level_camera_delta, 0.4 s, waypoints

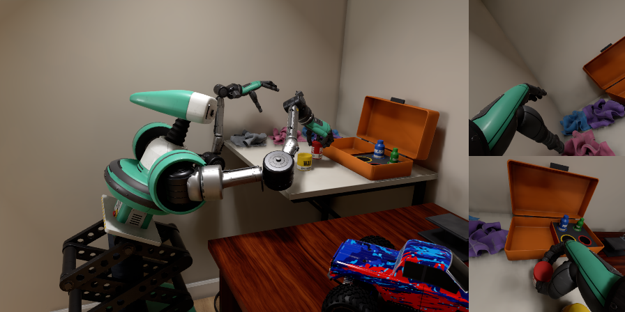R 335 421 1478, 6 90 43, 99 0 -13, 37, tips 15 17 124, 24 68 126, 6 68 126, -10 41 57, -21 41 52. L 154 295 1737, 72 64 26, -61 76 -22, 96, tips 15 12 123, 21 -106 124, 4 -106 125, -13 -107 122, -28 -104 102. Base. Camera 498, 0 31 95, 100 -1 0

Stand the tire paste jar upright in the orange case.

R513452483501505500485t501520497i499490498m500491497r499501499l500500499 L500500500 B500500500
